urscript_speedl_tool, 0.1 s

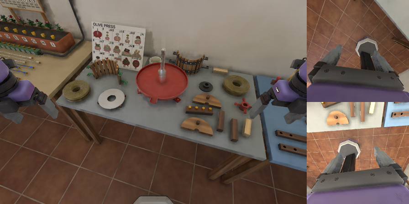R 360 382 245, 0 100 0, 98 0 -18, 94. L -360 380 246, 0 100 0, 98 0 17, 94. Base. Head 0 52. Camera 754, 0 79 62, 100 0 0

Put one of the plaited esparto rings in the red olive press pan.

speedl(in_tool([0.004, -0.006, -0.004, 0.02, 0.00, -0.09]), a=5) # right
rq_move(0) # right
speedl(in_tool([-0.006, -0.006, -0.002, 0.00, 0.00, 0.00]), a=5) # left
rq_move(0) # left
set_base([-0.023, -0.001, 0.52])
set_head([0.00, 0.00])
